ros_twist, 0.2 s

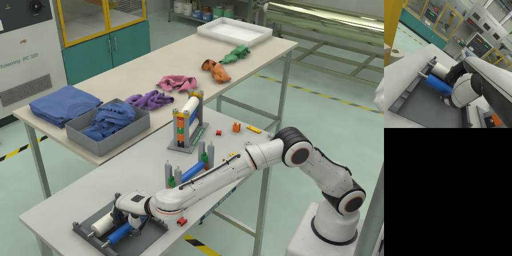R 674 480 44, 26 -4 -96, 95 -14 27, 29, tips 21 40 177, 34 90 178, 9 90 178, -14 57 94, -30 55 85. Base. Camera -46 1205 1103, 44 -71 -54, -85 -53 0

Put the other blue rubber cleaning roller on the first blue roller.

twist: {linear: {x: 0.000, y: 0.000, z: 0.000}, angular: {x: 0.00, y: 0.00, z: 0.00}}
gripper: {position: 0.011}
thumb: {thumb_x: 0.006, thumb_y: 0.097, thumb_z: -0.033}
index: {index_x: -0.009, index_y: -0.050, index_z: -0.014}
middle: {middle_x: 0.000, middle_y: -0.044, middle_z: -0.019}
ring: {ring_x: 0.001, ring_y: 0.001, ring_z: -0.016}
little: {little_x: 0.006, little_y: 0.002, little_z: -0.020}
cmd_vel: {linear: {x: 0.000, y: 0.000}, angular: {z: 0.00}}
